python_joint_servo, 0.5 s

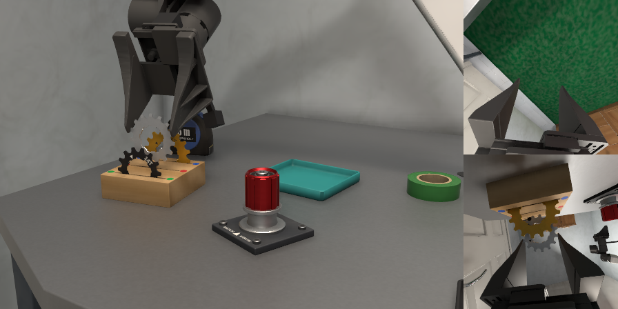R joints -31 36 76 63 29 -85, 502 -415 85, 48 73 -49, -84 55 -1, 61. L joints 1 25 77 78 91 1, 398 294 108, 0 1 -100, 1 100 1, 75. Camera 517 270 232, -16 -95 -26, -99 17 -2
right.servo_j([-0.534, 0.633, 1.326, 1.095, 0.515, -1.482])
right.gripper.move(0.061)
left.servo_j([0.021, 0.431, 1.350, 1.362, 1.582, 0.010])
left.gripper.move(0.075)

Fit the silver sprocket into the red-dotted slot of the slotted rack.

right.servo_j([-0.537, 0.641, 1.349, 1.070, 0.514, -1.488])
right.gripper.move(0.051)
